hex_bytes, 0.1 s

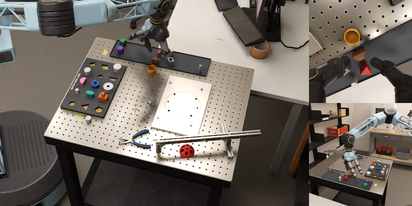R 15 1421 1490, -4 100 3, -69 -4 73, 38, tips 0 -32 176, 30 125 157, 0 29 178, -30 122 160. Base. Camera 2383, 1 76 64, 100 -1 0

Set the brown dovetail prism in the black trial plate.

7EF7FA8217F57FE7F9C0C800800800800800800800800800800800800800800800
